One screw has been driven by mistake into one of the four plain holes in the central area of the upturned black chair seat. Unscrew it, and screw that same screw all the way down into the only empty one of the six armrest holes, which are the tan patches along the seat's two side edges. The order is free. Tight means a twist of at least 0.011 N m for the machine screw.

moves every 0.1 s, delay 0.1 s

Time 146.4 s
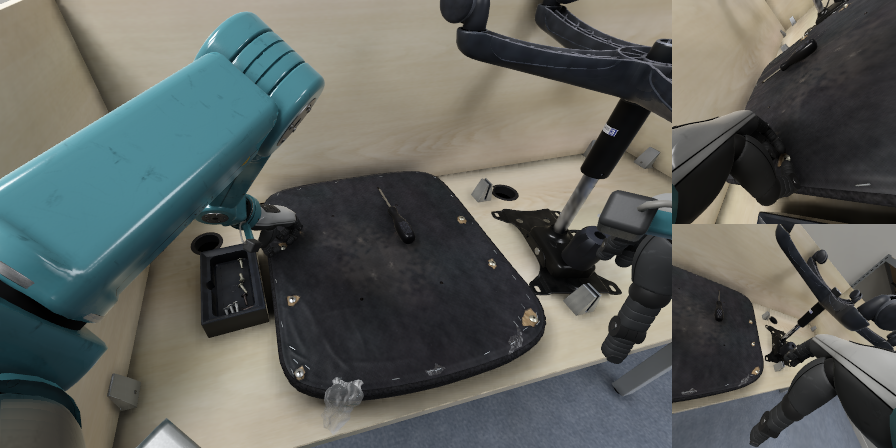C544 R562560290500600500552500586096t515488623i521606624m504606625e612517231 L470630369501600500450500414006t517469606i518438607m506457574e484525321

L499502498500447501500t500498501i500501501e540502473
L500502499500467501500t500495501i500504501
L500503500500488500500t500495500
L500503501i500505500
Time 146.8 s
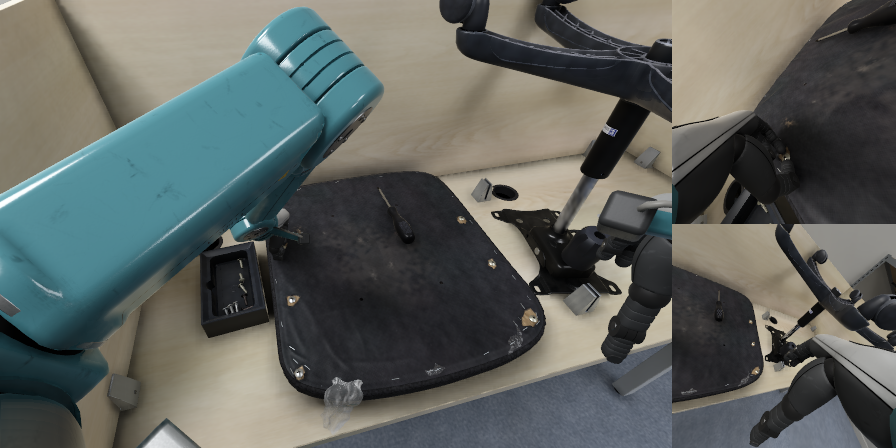C544 R562560290500600500552500586096t515488623i521606624m504606625e612517231 L470630368501600500498500400001t518465607i518441608m506457574e494524314

Lt500501500i500505501
Lt500502499i500501499
Lt501500498i501502498m500500499
Lm500500497
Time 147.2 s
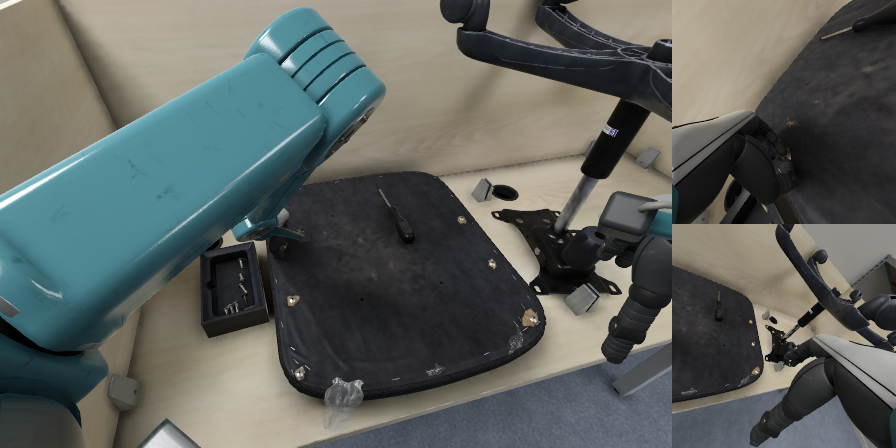C544 R562560290500600500552500586096t515488623i521606624m504606625e612517231 L470630368501600500499500400001t518466606i519442607m506457574e494524314

Lt500498499i500503499
Lm500500497
L501502500500505501500t500497499i500504499m500500497
L502503501500525501500i501505498m500500497e485501512
